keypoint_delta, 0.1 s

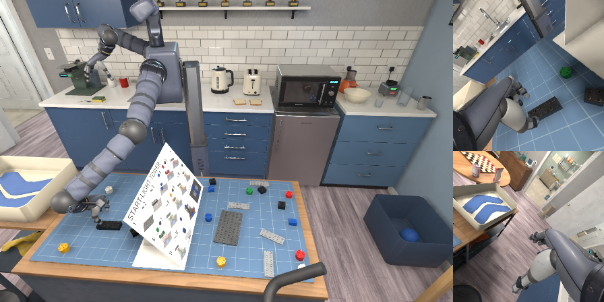R -673 371 1200, 0 100 0, -99 0 -15, 96, tips 15 -12 123, 21 106 124, 4 106 125, -13 107 122, -28 104 102. L -507 741 605, 0 100 0, -2 0 -100, 30, tips 15 -16 124, 15 -78 125, 6 -44 74, -10 -40 66, -22 -39 60. Base. Camera 819, 0 57 82, 100 1 0

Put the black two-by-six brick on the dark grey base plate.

R500500501 L507507498499500495503500504t500500500i500500500m500500500r500501500l500500500 B500500500
